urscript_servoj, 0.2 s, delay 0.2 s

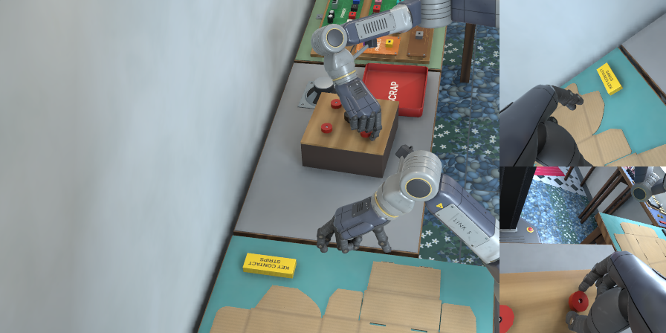R joints 18 81 -79 54 113 -98 -94, 505 -60 98, 0 0 -100, -68 73 0, 18, tips 17 24 124, 15 70 125, 7 44 63, -10 41 56, -22 41 51. L joints 61 56 -44 102 47 -98 8, 501 358 163, 0 0 -100, -100 0 0, 96, tips 15 12 123, 23 -106 124, 6 -106 125, -10 -40 66, -21 -39 60. Torso joints 512. Base. Camera 424 1342 1288, 19 -71 -67, -98 -17 -10
servoj([0.3108, 1.4192, -1.3774, 0.9397, 1.9760, -1.7077, -1.6438]) # right
rq_move(206) # right
set_thumb([0.017, 0.024, 0.124]) # right
set_index([0.015, 0.070, 0.125]) # right
set_middle([0.007, 0.044, 0.063]) # right
set_ring([-0.010, 0.041, 0.056]) # right
set_little([-0.022, 0.041, 0.051]) # right
servoj([1.0613, 0.9775, -0.7628, 1.7783, 0.8203, -1.7088, 0.1362]) # left
rq_move(0) # left
set_thumb([0.015, 0.012, 0.123]) # left
set_index([0.023, -0.106, 0.124]) # left
set_middle([0.006, -0.106, 0.125]) # left
set_ring([-0.010, -0.040, 0.066]) # left
set_little([-0.021, -0.039, 0.060]) # left
set_torso([0.512])
set_base([0.000, 0.000, 0.0000])

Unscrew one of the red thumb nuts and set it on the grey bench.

servoj([0.5106, 1.3976, -1.4101, 1.2290, 1.9297, -1.3842, -1.1503]) # right
rq_move(201) # right
set_thumb([0.016, 0.022, 0.124]) # right
set_index([0.015, 0.071, 0.125]) # right
set_middle([0.007, 0.044, 0.073]) # right
set_ring([-0.010, 0.040, 0.064]) # right
set_little([-0.021, 0.040, 0.058]) # right
servoj([1.0605, 0.9809, -0.7607, 1.7785, 0.8226, -1.7116, 0.1376]) # left
set_ring([-0.010, -0.040, 0.067]) # left
set_little([-0.022, -0.039, 0.060]) # left
set_torso([0.511])
set_base([0.000, 0.000, -0.0001])
